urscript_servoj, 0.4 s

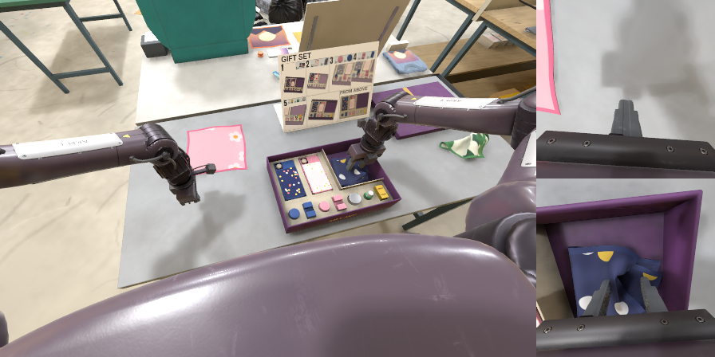R joints 87 63 -123 79 -54 6 -72, 457 -453 32, -1 1 -100, 0 -100 -1, 43. L joints 88 32 -119 94 -60 -4 62, 459 153 54, 0 0 -100, -100 0 0, 0. Torso joints 818. Base. Head -14 60. Camera 121 -18 692, 48 -12 -87, -24 -97 0
servoj([1.5242, 1.1014, -2.1541, 1.3788, -0.9507, 0.0963, -1.2539]) # right
rq_move(154) # right
servoj([1.5400, 0.5565, -2.0757, 1.6463, -1.0545, -0.0640, 1.0765]) # left
rq_move(255) # left
set_torso([0.818])
set_base([0.000, 0.000, 0.0000])
set_head([-0.2460, 1.0479])

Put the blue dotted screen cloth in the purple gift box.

servoj([1.5317, 1.1073, -2.1541, 1.3753, -0.9606, 0.0992, -1.2641]) # right
rq_move(152) # right
set_base([0.000, 0.000, 0.0001])
